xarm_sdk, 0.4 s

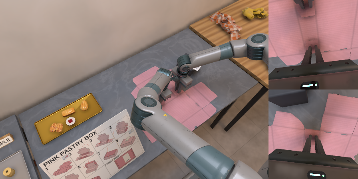R 674 -83 21, 0 -4 -100, -100 -1 0, 15. L 672 80 22, 0 4 -100, -100 -1 0, 15. Base. Camera 244 514 1057, 47 -30 -83, -56 -83 -2
right.set_servo_cartesian([673.9, -83.2, 21.1, 180.0, -2.1, -89.4])
right.set_gripper_position(102)
left.set_servo_cartesian([672.5, 79.8, 22.2, -179.9, 2.3, -89.2])
left.set_gripper_position(101)
base.move(0.0, 0.0, 0.0)

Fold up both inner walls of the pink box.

right.set_servo_cartesian([674.3, -112.0, 67.3, 180.0, -2.0, -89.4])
left.set_servo_cartesian([673.0, 108.3, 68.8, -179.9, 3.4, -89.2])
base.move(0.2, -0.1, 0.0)
